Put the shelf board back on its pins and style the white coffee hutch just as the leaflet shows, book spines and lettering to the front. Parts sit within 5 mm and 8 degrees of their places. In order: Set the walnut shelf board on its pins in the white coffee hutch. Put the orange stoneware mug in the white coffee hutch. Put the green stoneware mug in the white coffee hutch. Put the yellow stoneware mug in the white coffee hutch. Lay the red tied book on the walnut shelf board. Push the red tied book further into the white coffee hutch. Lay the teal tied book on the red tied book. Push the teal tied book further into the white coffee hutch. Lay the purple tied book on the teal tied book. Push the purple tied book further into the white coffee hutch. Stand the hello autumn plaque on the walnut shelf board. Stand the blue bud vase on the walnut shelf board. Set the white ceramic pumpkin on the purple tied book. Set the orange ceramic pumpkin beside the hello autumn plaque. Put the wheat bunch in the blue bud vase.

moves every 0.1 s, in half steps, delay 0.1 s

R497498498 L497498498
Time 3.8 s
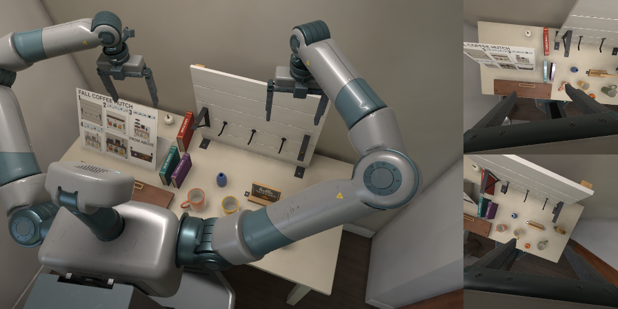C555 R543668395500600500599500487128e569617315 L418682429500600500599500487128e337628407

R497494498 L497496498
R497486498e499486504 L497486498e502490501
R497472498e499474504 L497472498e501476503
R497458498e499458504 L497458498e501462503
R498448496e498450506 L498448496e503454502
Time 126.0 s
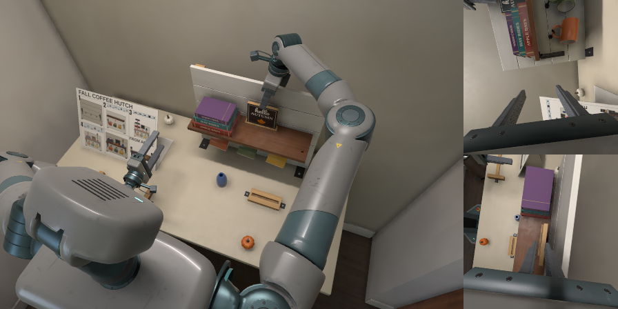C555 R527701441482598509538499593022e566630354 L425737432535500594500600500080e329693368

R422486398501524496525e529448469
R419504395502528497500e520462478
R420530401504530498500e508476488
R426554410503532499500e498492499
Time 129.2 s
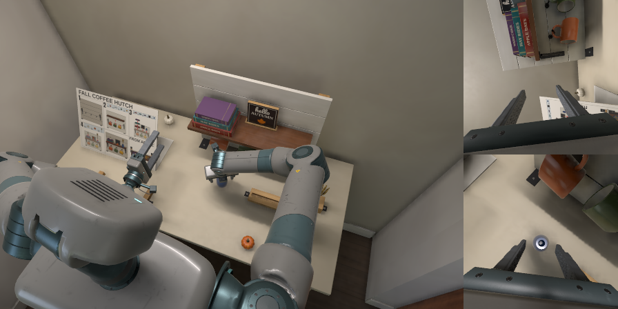C555 R485787413495595530599500517078e550676357 L425737431535500594500600500080e329693368

R499538509
R501522506
hold
R500502500
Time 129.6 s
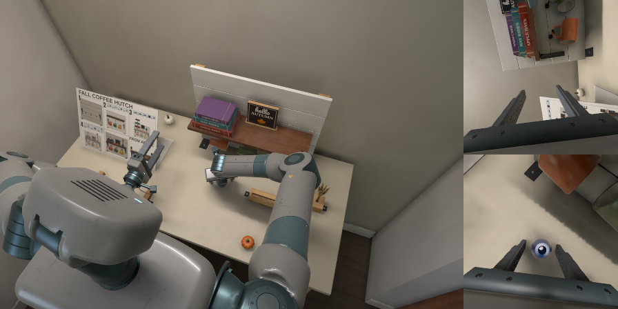C555 R485796416495595530599500516078e546683356 L425737431535500594500600500080e329693368

hold
hold
hold
hold
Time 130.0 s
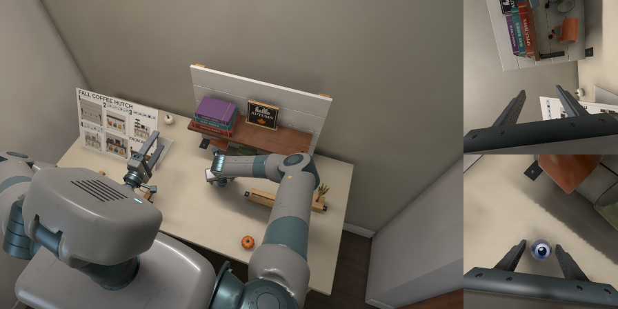C555 R485796416495595531599500517078e546683356 L425737431535500594500600500080e329693368

hold
hold
R503498499
hold
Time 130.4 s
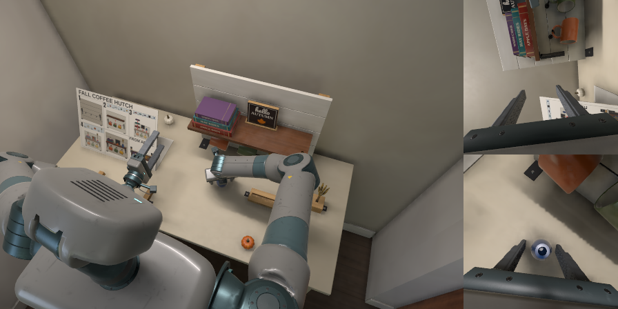C555 R485796416495595531599500517078e546683356 L425737431535500594500600500080e329693368

hold
hold
R499496497500502500460
R499496497500502500460
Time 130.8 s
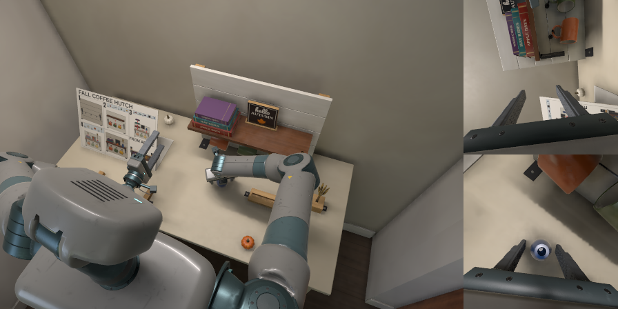C555 R485796416495595531599500517078e546683356 L425737431535500594500600500080e329693368

R499498497500500500460
R501498498500500500490
R501496498500500500490
R501490498500500500490
